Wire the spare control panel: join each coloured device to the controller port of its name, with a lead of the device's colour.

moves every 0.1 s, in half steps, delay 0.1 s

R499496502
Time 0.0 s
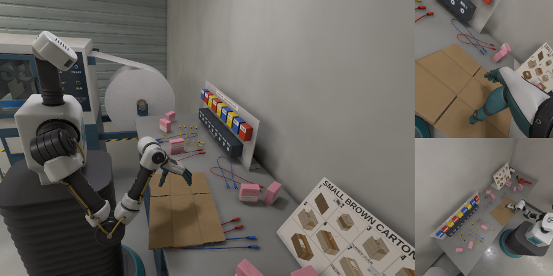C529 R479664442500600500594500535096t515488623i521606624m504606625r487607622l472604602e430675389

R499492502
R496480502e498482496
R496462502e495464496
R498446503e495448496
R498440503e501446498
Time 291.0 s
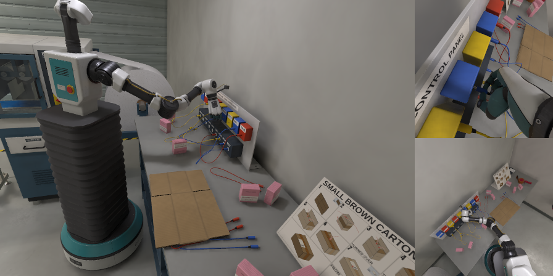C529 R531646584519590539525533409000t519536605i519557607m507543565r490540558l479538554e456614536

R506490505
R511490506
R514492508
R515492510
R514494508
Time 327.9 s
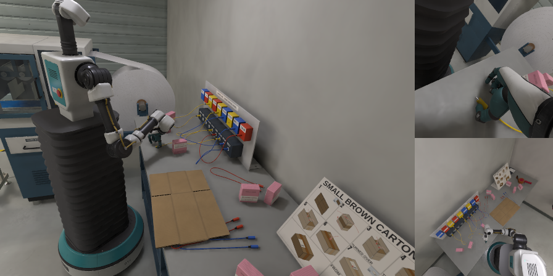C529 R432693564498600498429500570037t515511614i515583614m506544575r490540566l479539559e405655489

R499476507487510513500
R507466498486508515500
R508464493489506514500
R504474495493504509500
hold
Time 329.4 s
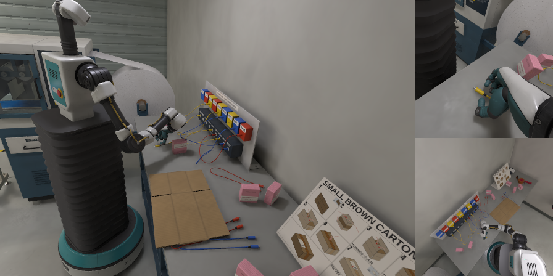C529 R441686561475595481437499578018t517523607i517568608m506544575r490540566l479539559e420649493

hold
Rt501504498i501495498m500500499l500500499
Rt501502500i500499500l501500500
Rt501504498i501496498m500500498r500500499l500500499
Rt500500501i500502501m500500501r500500501l500500501
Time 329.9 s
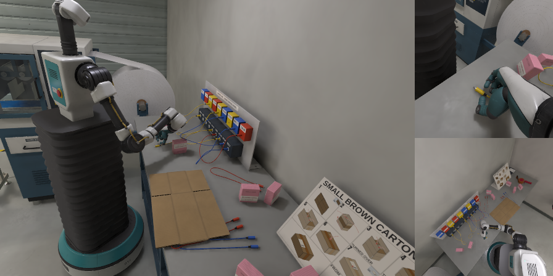C529 R441686561476595481437500578012t517527606i518565607m506544574r490540566l479539559e420649492

R498498499
Ri499503501m500500501r500500501
Rt500499500
hold
hold
R494514508
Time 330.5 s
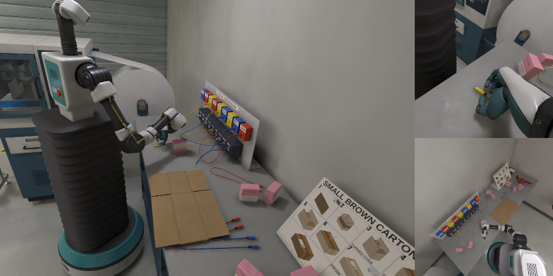C529 R441687560476595481437500578013t517527606i517567608m506544574r490540566l478539560e420649492

R490530513498502499500
R487534513
R493526509
R494520508
R495516506
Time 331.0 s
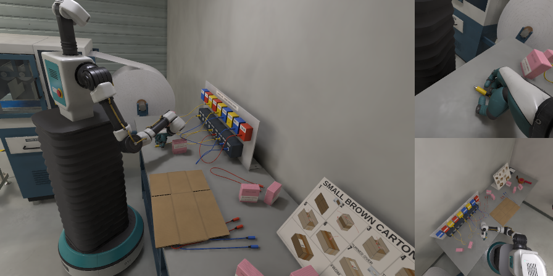C529 R439693563476595480438500578013t517527606i517567608m506544574r490540566l478539560e416652496

R495510503
R498506503
hold
hold
R497502500t499505501i500496501
hold
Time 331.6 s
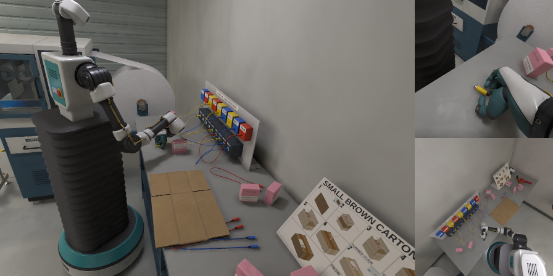C529 R439695563476595480438500578013t518527606i517567607m506544574r490540566l478539560e414653498

Ri501495500
Rt500502500i501495500
Ri501495500
Rt499502500i500495500
Rt499503500i500495500
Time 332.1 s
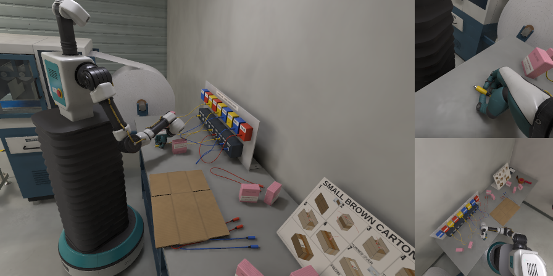C529 R439695563476595481438500578005t518532606i519560608m506544574r490540566l478539560e414653498

Rt499504500i500496500
Rt501509496i502491495m500500499r500500498l501500499
Rt502519489i504483488m500500497r500500497l501500497
Rt504526481i506476480r500500497
Rt504525483i506477482m500500497r500500497l501500497
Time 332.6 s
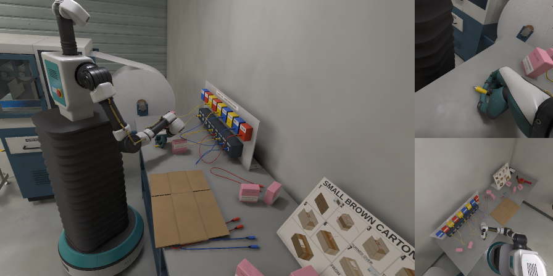C529 R439696563476595481438500578000t518535605i519556607m506544573r490540565l479539559e414653498

Rt504526483i506476482m500500497r500500497l501500497
Rm500500497r500500497
Ri506475481m500500497r500500497l500500498
Rm500500497r500500497l500500498
Rl501499500
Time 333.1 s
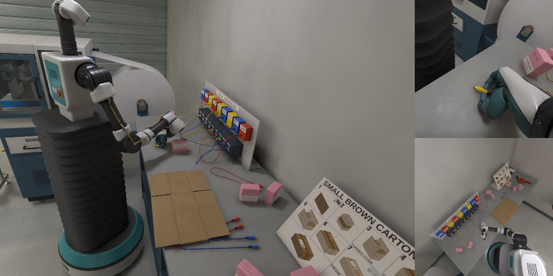C529 R439696563476595481438500578000t518536605i519557607m506544568r490540560l479539554e414653498

hold
Rm500500499
hold
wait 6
R498486499497514500500
R500466500494528501500
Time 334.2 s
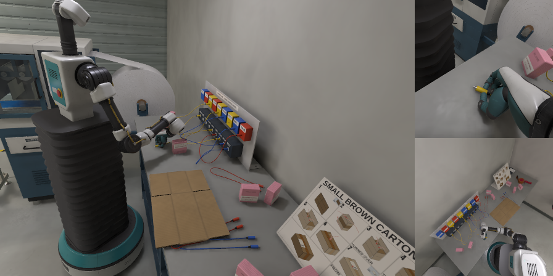C529 R439696563476595481438500578000t518536605i519557607m506544566r491540559l480538554e414653498

R507436511494540501500
R516414525494544501500
R530404536494544501500
R542402543496544502500
R557406544495544503500
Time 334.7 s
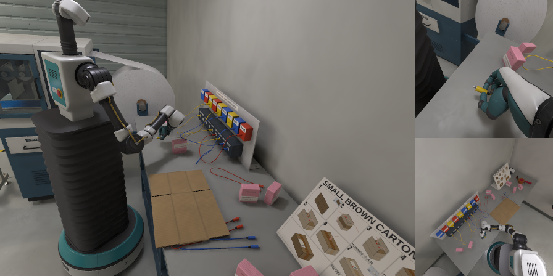C529 R442680567470594485466504594000t518536605i519557607m506544566r491540559l480538554e421648491

R568412543495544506500
R575418541495544506500
R578418536495548506500
R579420532495552509500
R579422526495556509500
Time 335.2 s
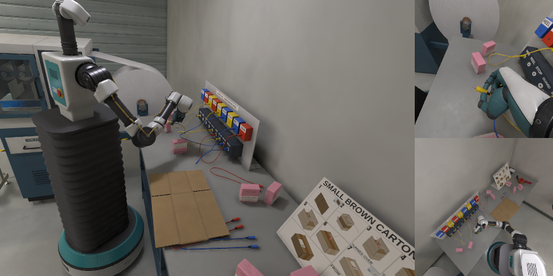C529 R459658578461592494505508600000t517536605i519557607m506544566r491540559l480538554e434640497

R570428517494558511500
R563434507493558512500
R556440496493558512500
R548448487493558512500
R543456478493558512500
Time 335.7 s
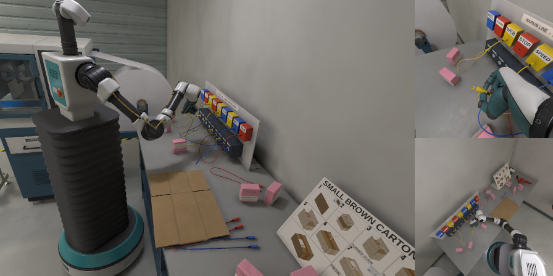C529 R478640582453588511551516585000t517536605i519557607m506544566r491540559l480538554e443632500

R542464472492558514500
R542472466492558514500
R543482465493558515500
R546490467493558515500
R548496471493558515500
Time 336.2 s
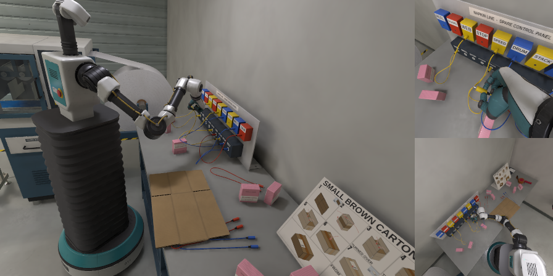C529 R489632576454583530583529548000t517536605i519557607m506544566r491540559l480538554e447625493

R548502474495556513500
R550506475496558512500
R550508478496558512500
R550510478497558513500
R549512480497558513500
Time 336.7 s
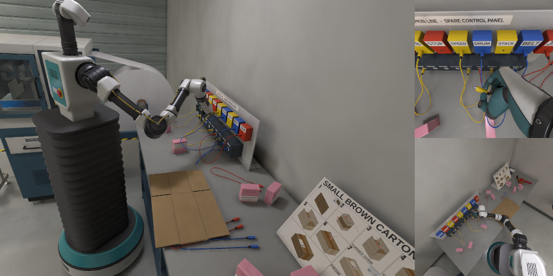C529 R503633569464580549591541500000t517537605i519557607m506544566r491540559l480538554e448625494

R549514480497558513500
R548514481497558513500
R546514483497558513500
R545516485497558513500
R544518486499558512500
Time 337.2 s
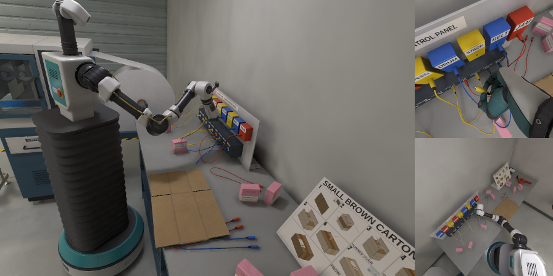C529 R517638565483577561573552456000t518537605i519557607m506544566r491540559l480538554e448626503

R543518488499558512500
R542518492499556512500
R537516498500552510500
R530514503501544508500
R521510506501534506500
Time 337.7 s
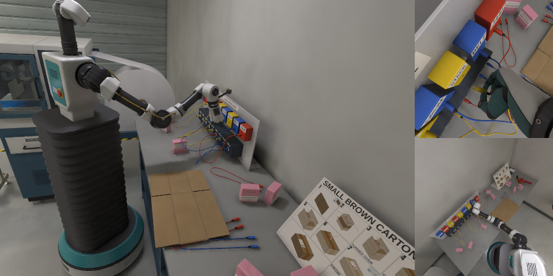C529 R530643563506577564537558427000t517537605i519557607m506544566r491540559l480538554e450623517

R513506505499526504500
R506502502499516502500
R500498500
hold
hold
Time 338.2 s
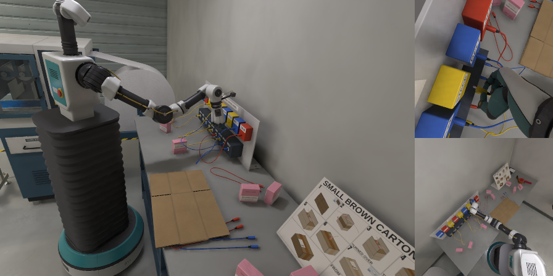C529 R534646564515577562520559422000t517537605i519557607m506544566r491540559l480538554e450621524

hold
hold
R496494499
hold
R496494499
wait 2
R506496505500494500500
R514498508500490500500
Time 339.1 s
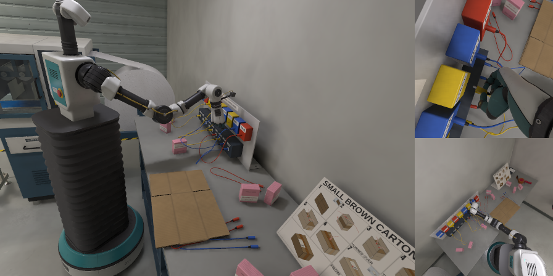C529 R534645563515577562520559422000t517537605i519557607m506544566r491540559l480538554e450621524

R515498510
R511496506
R508496503
R504494501
R502496501
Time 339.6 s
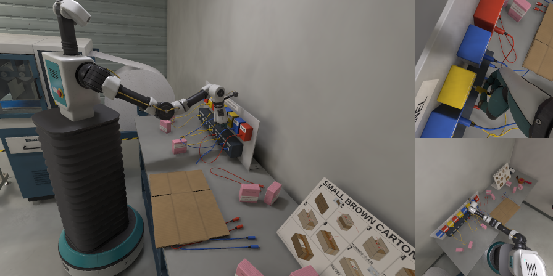C529 R538646565512577562524559423000t517537605i519557607m506544566r491540559l480538554e451616528

hold
hold
hold
R499494502
hold
R499494502
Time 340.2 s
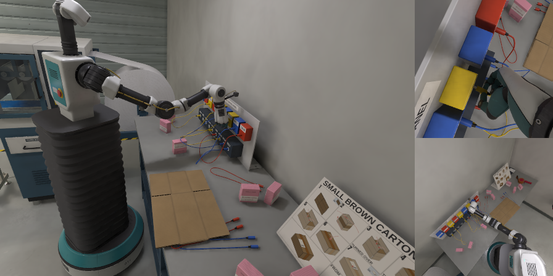C529 R538646566513577562523559423000t517537605i519557607m506544566r491540559l480538554e452615529

R500494500
R502494501
hold
R500492503
R502492504
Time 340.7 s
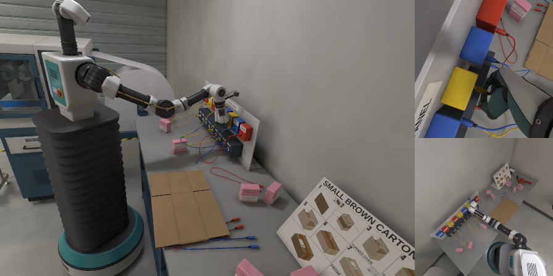C529 R539645566513577562523559422000t517537605i519557607m506544566r491540559l480538554e452615530

R505490504
R505490504
R508490506
R511492509
R514492508
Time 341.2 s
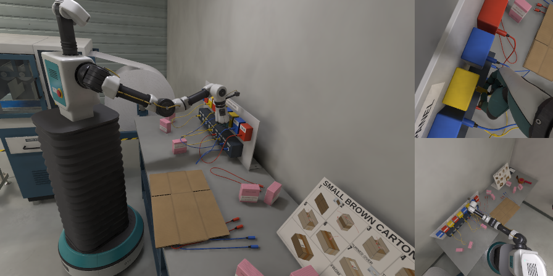C529 R540645566512577562523559422000t517537605i518557608m506544566r491540559l480538554e452613531

R514492508
hold
hold
hold
R502492507
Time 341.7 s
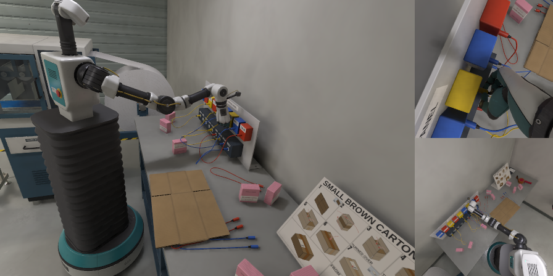C529 R541645566512577562523559422000t515537605i518558608m506544566r491540559l480538554e453610533

R498494503
R493494502
R492494501
R492494501
hold
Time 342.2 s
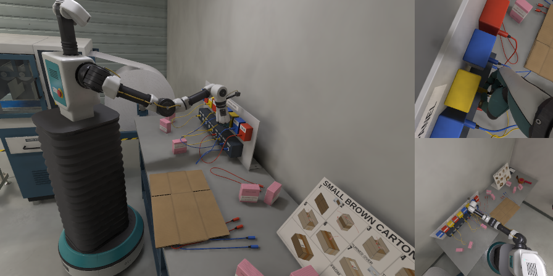C529 R541645566513577562523559422000t516537605i518557608m506544565r491540559l480538554e453613531

hold
R493496499
hold
hold
hold
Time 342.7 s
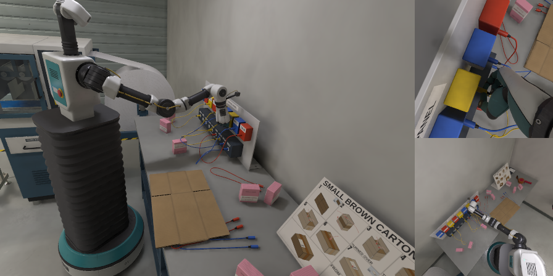C529 R540645566513577562524559423000t517537605i519557608m506544565r491540559l480538554e452613530

Rt502514492i503485491l500499500
Rt499500500i500499500l500500501
R496496499t500498500i500502500l500501500
R494492501498500499500t500496500i499504500l500501500
R491470495493498492500t500492500i499509499m500500502r500500502l500500501
R485446486484496485500t500492500i499509499m500500505r500500503l500500503
R484428459476496476500i499507499m500500506r500499503
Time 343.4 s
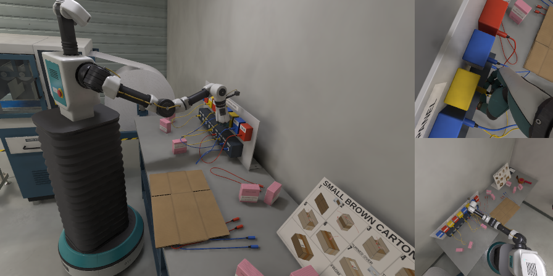C529 R540643566514578561525557422007t517531606i518563608m506544566r491540559l479539554e452614530

R485426432472494471500t500499500i499502500m500500506r500500502l500501503
R491442404472490471500i500499500r500500502l500500503
R498464389474490475500r500500502l500500502
R504482394476490481500m500500501r500500502
R506488405480490487500
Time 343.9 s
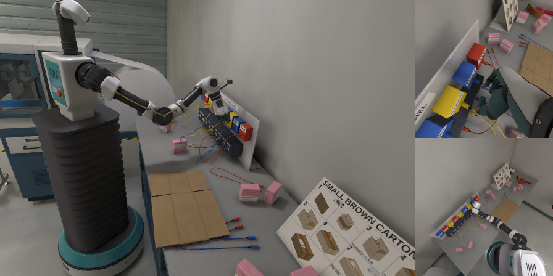C529 R539629547529585544540531414014t517527606i517568607m506544573r491539563l479539559e451621516

R505492422483492492500r500500502
R503494438487494495500r499501501
R502496466r499501501
R499496489r500501501
hold
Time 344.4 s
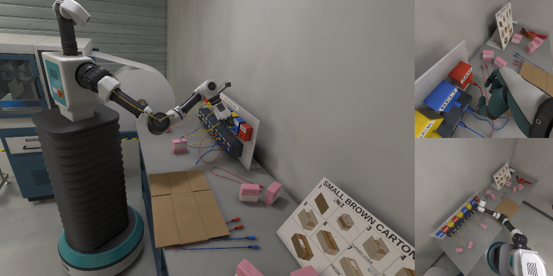C529 R541628528533588534548516414013t517527606i517568607m506544574r490540565l478539559e451621496

R497496500
hold
B499499500
B497497500
B495494500
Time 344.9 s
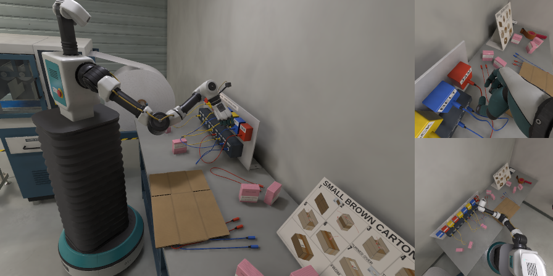C529 R541628528533588534548516414013t517527606i517568607m506544574r490540566l478539559e451621495

B492491499
B489487499
B486484499
B483481499
B480479498
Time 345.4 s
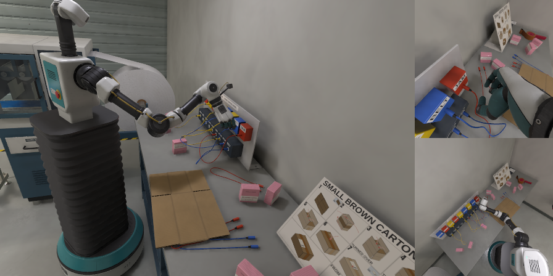C529 R542628520533588534547516413013t517527606i517568607m506544574r490540566l478539559e453620488

B479477498
B477474498
B475472499
B473471498
B472469498
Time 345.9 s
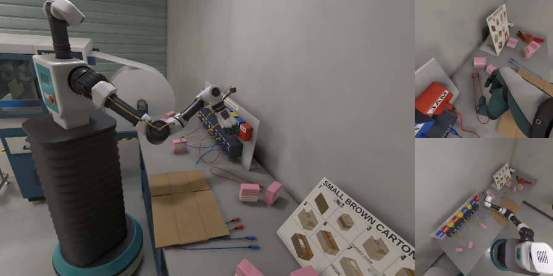C529 R545628502534588534547516413013t517527606i517568607m506544574r490540566l478539559e455620470

B471467498
B471467498
B470467497
B470467498
B470466498
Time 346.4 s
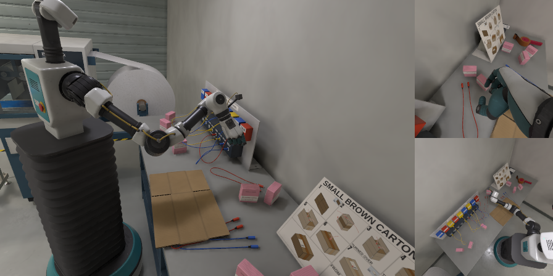C529 R549628477534588534546516413013t517527606i517568607m506544574r490540566l478539559e459621447

B471467498
B471468498
B472469498
B474471498
B475473498
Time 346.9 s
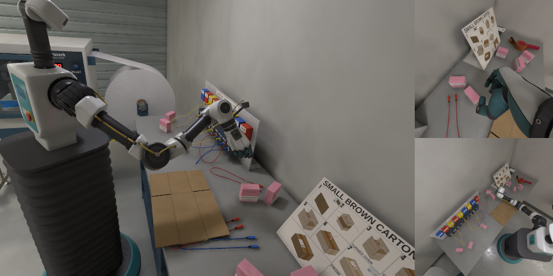C529 R552628453534588534546516412013t517527606i517568607m506544574r490540566l478539559e462621423

R498496503498500499500 B477474498
B480477498
B482480499
B484482499
B486485499
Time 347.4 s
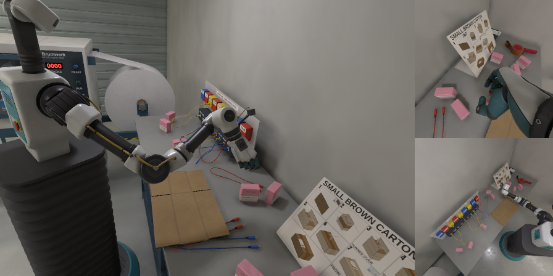C529 R555628434535588533545515412013t517527606i517568607m506544574r490540566l478539559e464621405

R498498503 B489488499
B492491499
B495494500
hold
hold
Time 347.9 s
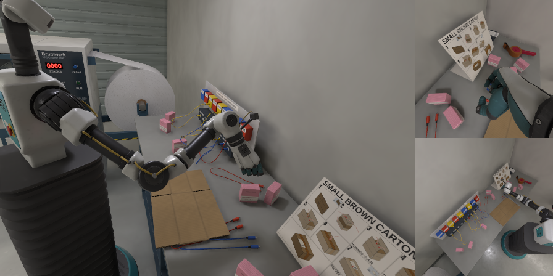C529 R556628426535588533545515412013t517527606i517568607m506544574r490540566l478539559e465621397

R498496503
hold
hold
hold
R501524483497498500500
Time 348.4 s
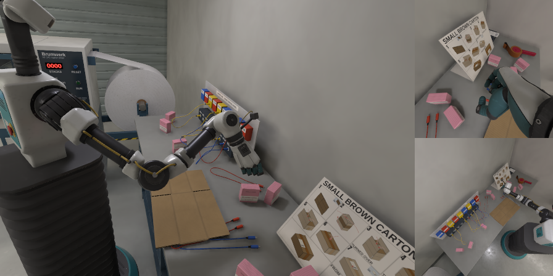C529 R556628426535588533545515412013t517527606i517568607m506544574r490540566l478539559e466621397

R503556467494496498500
R507588449491494498500
R507604437491492498500
R504616430490490497500
R501614427490490497500
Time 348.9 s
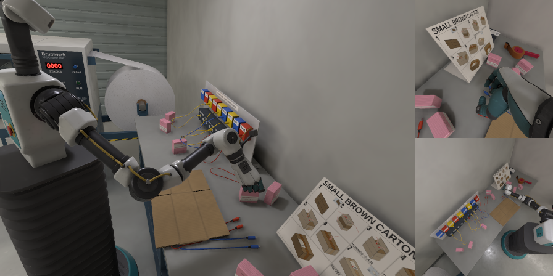C529 R558645417534589529548510413013t517527606i517568607m506544574r490540566l478539559e461622385

R498614428492490497500
R500610429492488497500
R500602439494488495500
R501590450497490495500
R503570467497490495500
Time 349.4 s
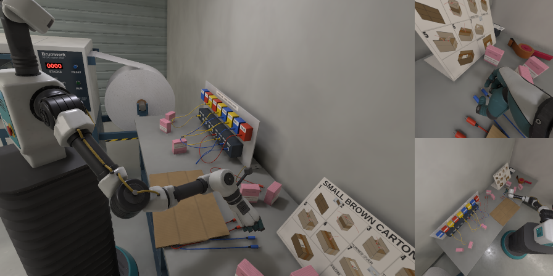C529 R559674398534590526557503418013t517527606i517568607m506544574r490540566l478539559e453625374

R505552481498492496500
R504526495
hold
hold
R497496500
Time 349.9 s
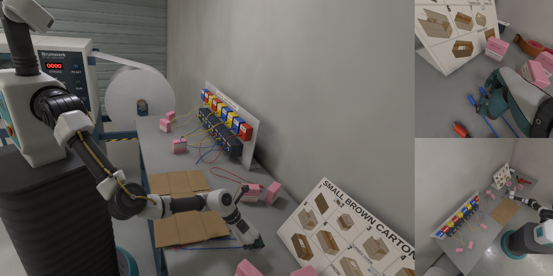C529 R560687394534590527562500421013t517527606i517568607m506544574r490540566l478539559e451630376

hold
R500506497498498499500
R502522494498494499500
R505532491500494500500
R505526491500496500500
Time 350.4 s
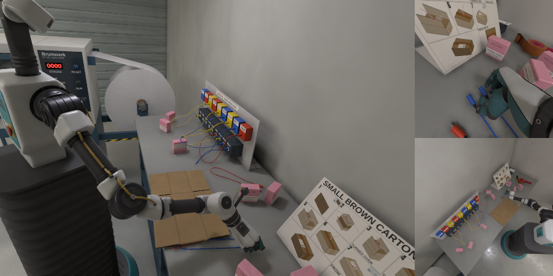C529 R561690392534590528563500423013t517527606i517568607m506544574r490540566l478539559e450631378

R504520495
R502516497
R501512496
R500506497
R498502499
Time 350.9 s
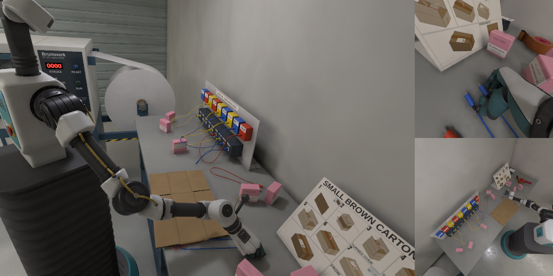C529 R562695391534590528564500423013t517527606i517568607m506544574r490540566l478539559e451633383

Rt500500501
Ri500499501
hold
hold
hold
